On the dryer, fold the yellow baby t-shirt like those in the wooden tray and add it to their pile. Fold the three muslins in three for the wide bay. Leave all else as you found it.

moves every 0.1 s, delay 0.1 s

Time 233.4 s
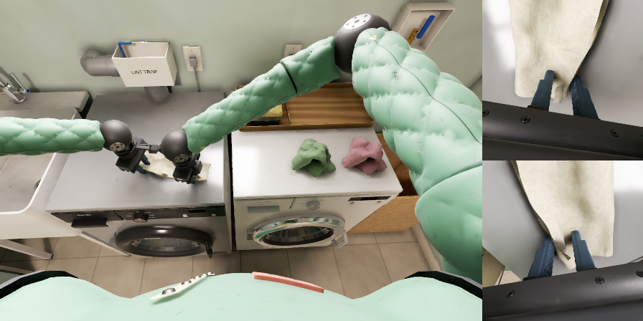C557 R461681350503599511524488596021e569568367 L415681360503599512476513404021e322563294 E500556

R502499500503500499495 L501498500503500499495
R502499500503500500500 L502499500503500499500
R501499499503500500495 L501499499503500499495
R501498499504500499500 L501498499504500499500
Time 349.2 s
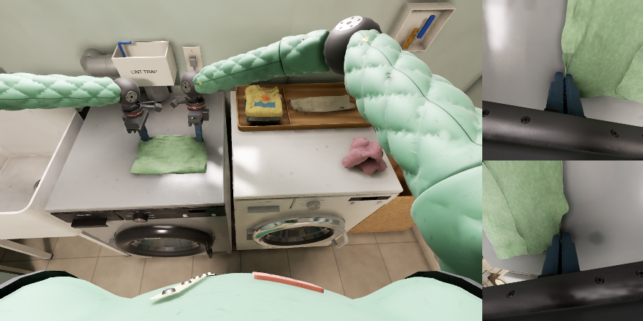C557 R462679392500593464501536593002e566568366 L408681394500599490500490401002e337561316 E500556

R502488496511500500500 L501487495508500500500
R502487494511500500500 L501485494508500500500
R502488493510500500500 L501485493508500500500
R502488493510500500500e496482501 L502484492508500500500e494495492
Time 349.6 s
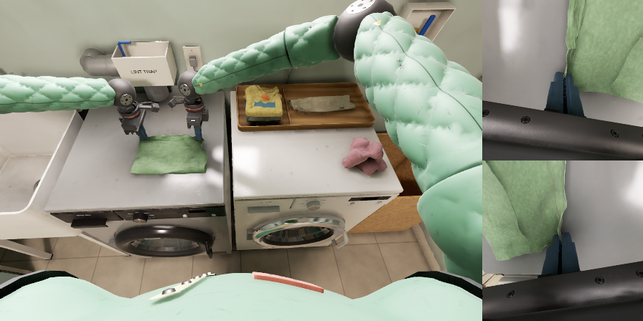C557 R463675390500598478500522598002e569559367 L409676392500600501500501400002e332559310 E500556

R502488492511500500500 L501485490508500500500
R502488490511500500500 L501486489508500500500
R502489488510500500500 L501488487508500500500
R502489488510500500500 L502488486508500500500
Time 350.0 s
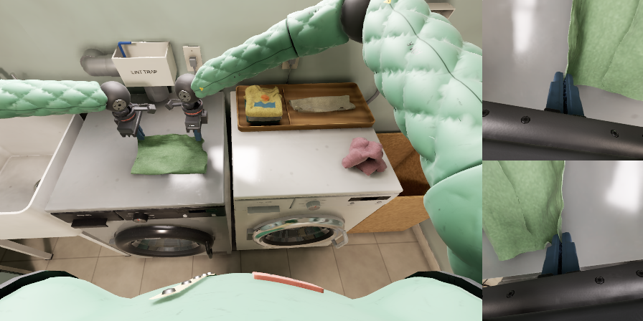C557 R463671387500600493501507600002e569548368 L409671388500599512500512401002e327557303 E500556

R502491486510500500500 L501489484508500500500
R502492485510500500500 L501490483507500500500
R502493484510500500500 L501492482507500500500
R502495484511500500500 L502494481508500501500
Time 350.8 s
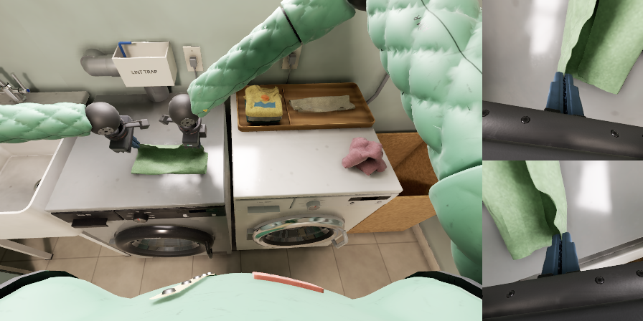C557 R464668376500598521500479598002e564536367 L409667375500595532500532405002e320558289 E500556

R502503484511500500500 L502503482508500500500
R502504484510500500500 L502504483508500500500
R503506486510501500500 L501507484507500500500
R502507487510501500500 L501508485508500500500
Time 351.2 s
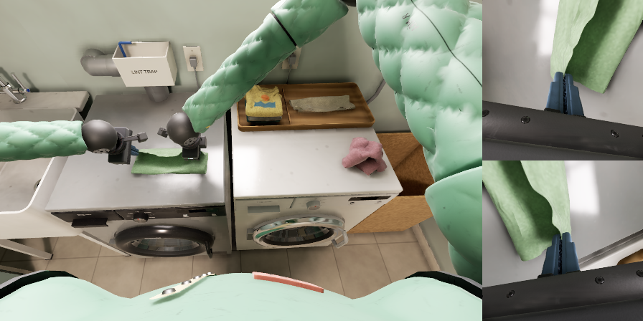C557 R464670369500593537501463593002e557534367 L409669368500590544500544410002e317561281 E500556

R502508488511500500500 L501509486508500500500
R502508489511500500500 L501510487508500500500
R502508491511500500500 L501510489508500500500
R501508492510500499500e480513499 L501509491508500500500
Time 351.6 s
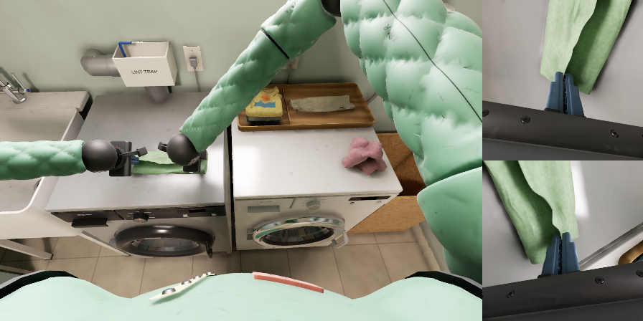C557 R465673366500587549501451587002e553538367 L409673363500585552500552415002e316563278 E500556

R501507493510500500500 L501509493508500500500
R501506495510500500500e490520500 L501508494508500500500
R502503497507500500500e496520500
hold
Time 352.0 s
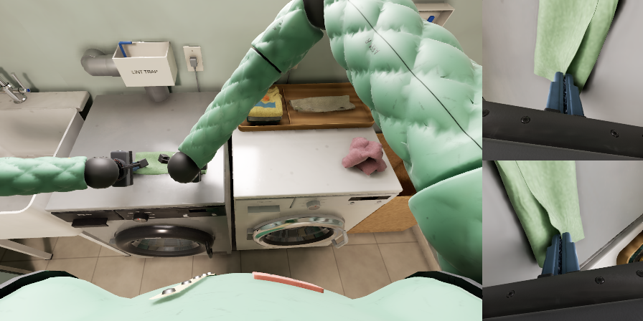C557 R465677364500580560501440580002e548543367 L409677361500579561500561421002e316567276 E500556

hold
L501499499
R501499499
R501499497 L501498497
R501498495 L501498495
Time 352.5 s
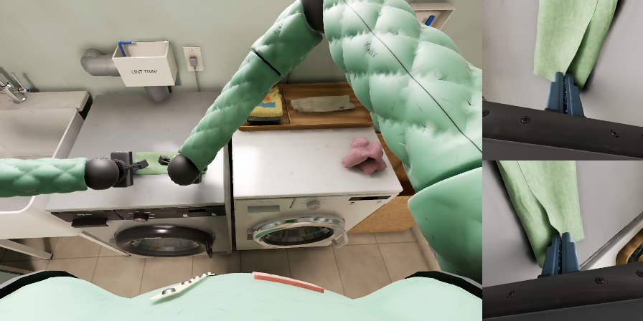C557 R465677364500579561501439579002e547545367 L409677361500579561500561421002e315567276 E500556

R501498493 L501498495
R501498494500500500514 L501498495500500501514
R501497496 L501497496
R501496498500500500513 L501496498500500500519
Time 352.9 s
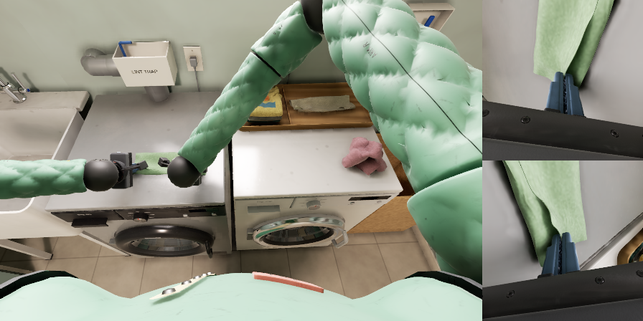C557 R465676362500579561501439579008e547546367 L409677359500579561500561421002e315567275 E500556

R501496498495500500500 L501495498495500500500
R500495497490500500504 L502495497490500500505
R500493497488500500500 L503493497488500500500
R500491496487500500505 L503491497487500500504e503489512
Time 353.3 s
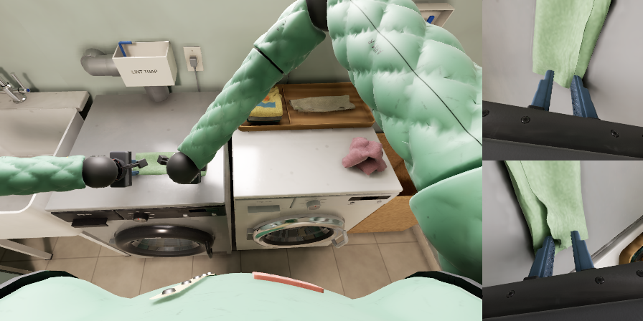C557 R465675361501583556501444583025e550544368 L409676359500583556500556417026e315566275 E500556

R500492496487500500500 L502491497487500500500
R500494497487500501504 L502493497487500500504
R499497496487500501500e511498501 L503497497487500500500
R500499495487500500504 L503499497487500500504
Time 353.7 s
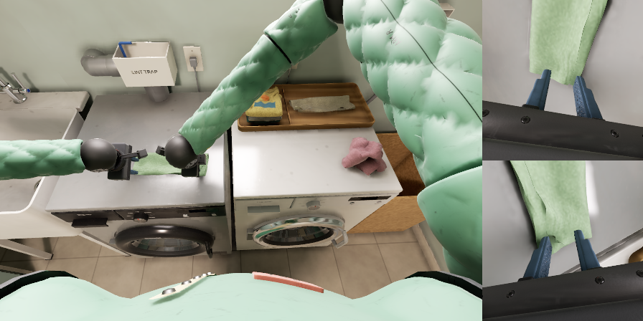C557 R464673360500593537501463593034e558541368 L410673357500593537500537407034e316561280 E500556

R499500494487500500500 L503500497487500500500
R499501493486500500504 L502501497486500500504
R500499494486500500500 L503499498486500500500
R501500494487500500500 L502500498487500500500
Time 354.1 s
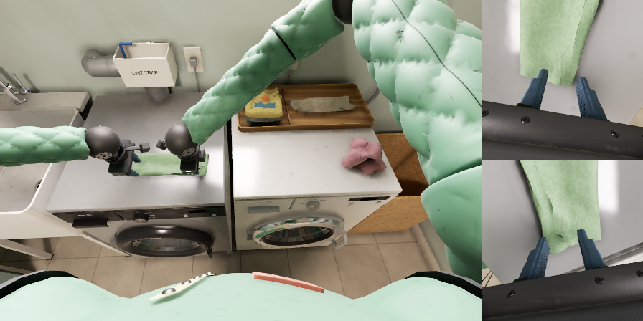C557 R464674358500598518501482598042e562543368 L411675357500598518500518402042e319560286 E500556

R501502496492500500500 L502502498492500500500
R501504498 L501504499
R501507499 L500506499
R501509500 L500508500
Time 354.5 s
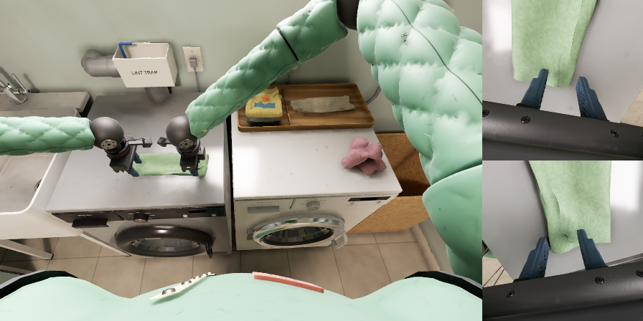C557 R463676356500600508501492600042e563545368 L411676356500600509500509400042e320560289 E500556

R501510500 L500510500
R501510501e494510500 L501510500
R501507500 L502507500e504503509
R501504499 L502504500
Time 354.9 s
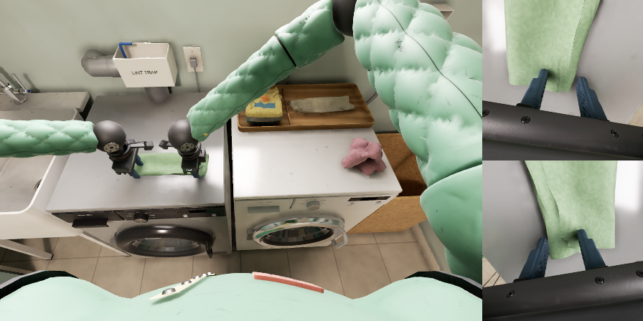C557 R464679357501600508501492600042e562547368 L411680357500600509500509400042e320562290 E500556

R501501499 L501500500
hold
hold
hold
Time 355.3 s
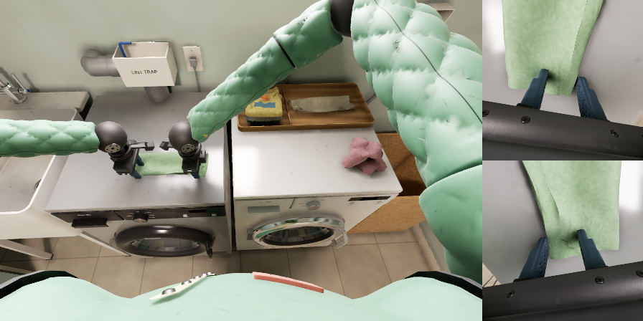C557 R463681357501600508501492600042e562548368 L411681357500600509500509400041e321561292 E500556

hold
R501499499501500500495 L500500498501500500496
R501499500501500501490 L500500499501500500491
R501499500502500501500 L500500500502500501500
R501498500502500500495 L501499500502500501494
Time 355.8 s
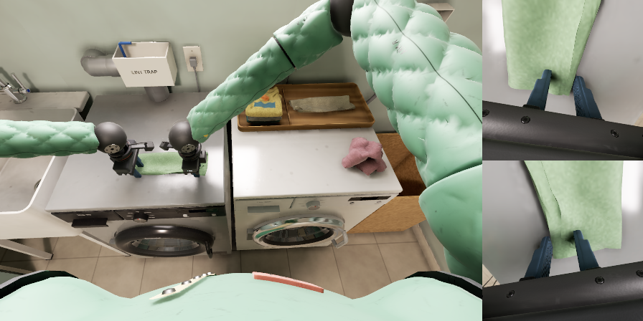C557 R464681358500600510501490600032e562548368 L411681357500599510500510401033e321561291 E500556

R501498500502500500500 L501500500502500500500
R501499500502500500495 L501499500502500500495
R501499500502500500500 L501499501503500500500
R501498500503500500495 L501499501503500500495
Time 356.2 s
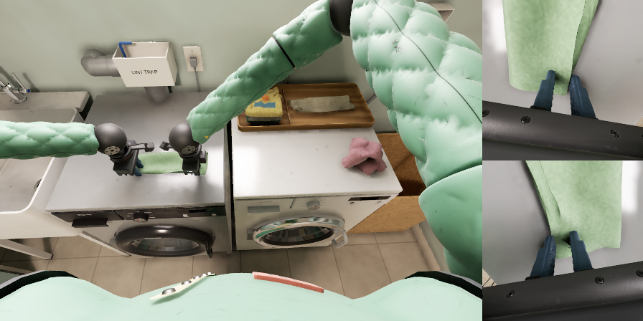C557 R464681358500599513501487599022e561547368 L411681358500599513500513401022e321562291 E500556

R501499500504500500500 L501499501504500500500
R501499500504500500495 L501499500504500500494
R501499500504500500500 L501499501505500500500
R501498500505500500494 L501499500505500500495
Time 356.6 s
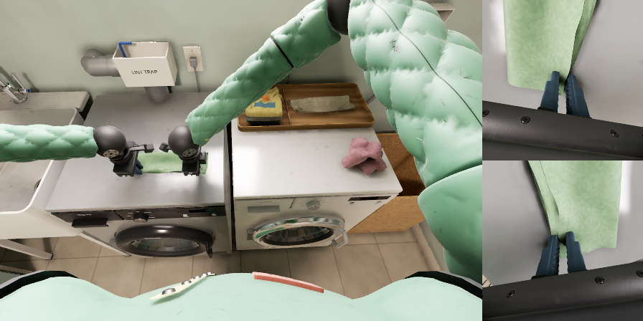C557 R464681359500598518501482598012e560547368 L411681358500598518500518402012e320562289 E500556

R501498500506500500500 L501499501506500500500
R500498500506500500505 L501498500506500500504
R500499499504500500500 L501498499505500500500
hold
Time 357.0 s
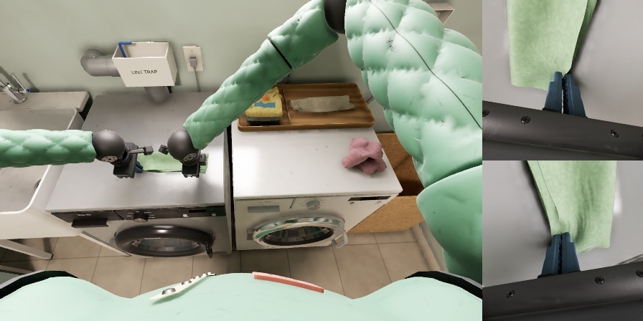C557 R463680359500597525501475597004e558546368 L411681358500597525500525403004e319563287 E500556

hold
R502499499500500501495 L502499499500500500495
hold
R501499499500500500500
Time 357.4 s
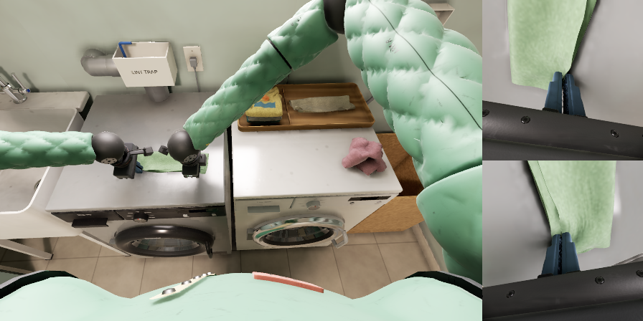C557 R464680359500597525501475597001e558546368 L411681358500597526500526403003e319563287 E500556

L501499499
hold
hold
hold
R501497499500500500513
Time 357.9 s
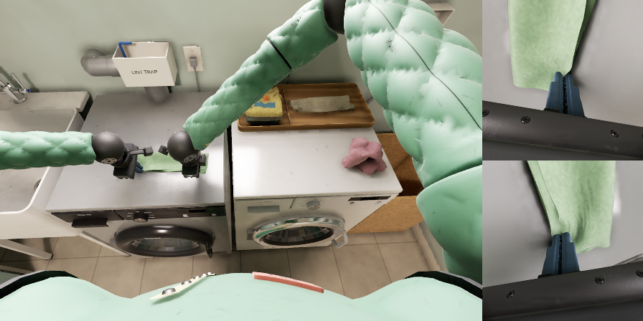C557 R463680359500597525501475597001e558546368 L411681358500597526500526403002e319563286 E500556

R502496499500500500523
R501495498497500500500
R501495497494500500513e502500500
R500494497492500500500e502500500
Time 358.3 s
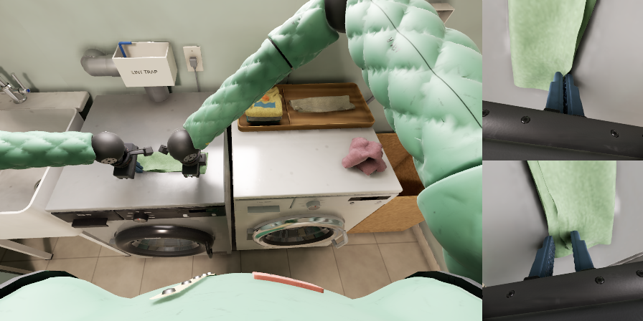C557 R464679359500597522501478597034e559545368 L411681358500597526500526403002e319563286 E500556

R500492496492500500510e503501500
R500492496492500500500e504501500
R500494497493500500500 Le503500506
R500498498495500500500
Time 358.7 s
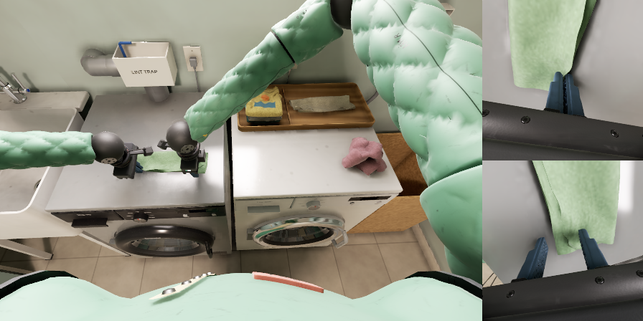C557 R463677357501599512501488599045e561544368 L411680358500597526500526403002e319563286 E500556

R501502499
R501507499
R501507499
R501506499
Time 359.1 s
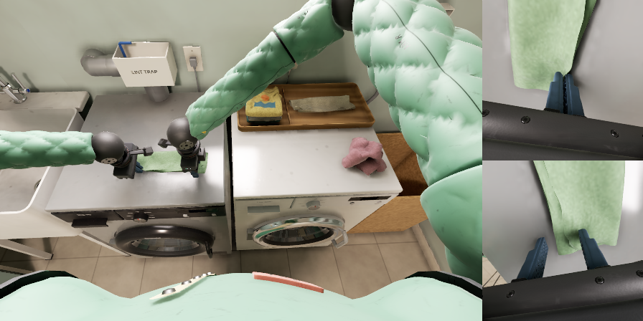C557 R463679357501600508501492600045e561546368 L411681358500597526500526403002e319563287 E500556

R501504499
hold
R501500499
hold
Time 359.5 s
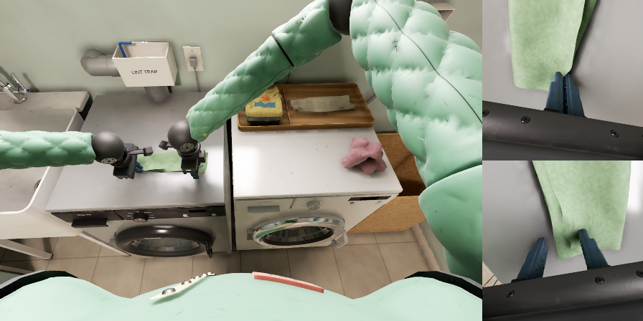C557 R463681357501600508501492600045e561547368 L411681358500597526500526403002e319563287 E500556

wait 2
R501499499500500501495
R501499500501500501500
R501499500501500500495
R501499500
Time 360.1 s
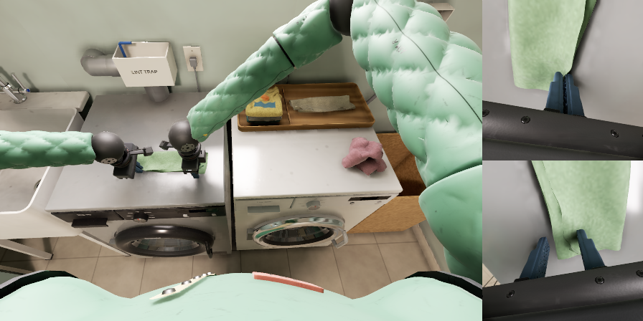C557 R463681358500600509501491600035e561547368 L411681358500597526500526403002e319563287 E500556

R501499500502500500495
hold
R501499500502500500495
R501499501502500500500
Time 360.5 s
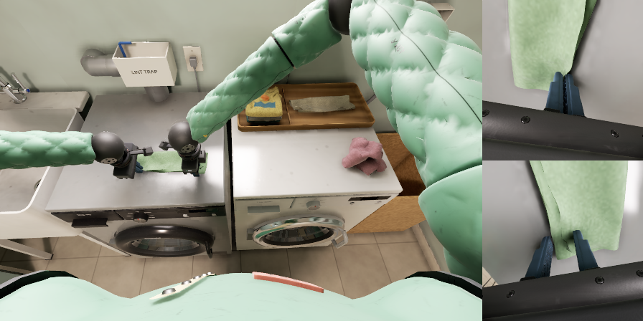C557 R463681358500599510501490599031e561547368 L411681358500597526500526403002e319563287 E500556

R501499501502500500495
R501499501503500500500
R501499500503500500494
R501499500504500500500
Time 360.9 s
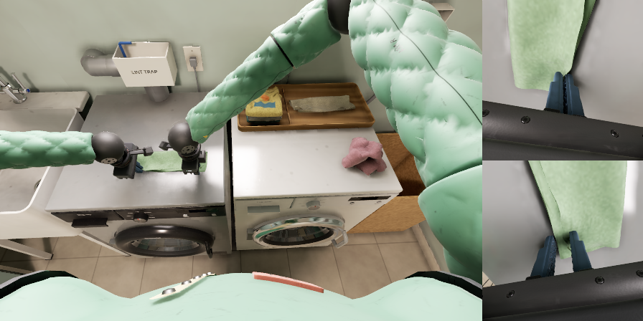C557 R463681359500599514501486599015e560546368 L411681358500597526500526403002e319563287 E500556

R500499500504500500493
R500499501507500500500
R501499501509500500497
hold
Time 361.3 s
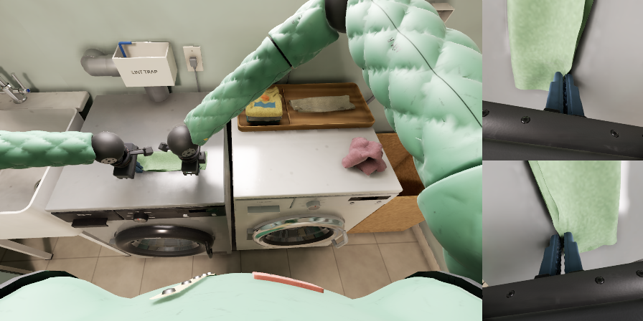C557 R463681359500598520501480598006e558546368 L411681358500597526500526403002e319563287 E500556

R502502499502500500500
hold
hold
hold
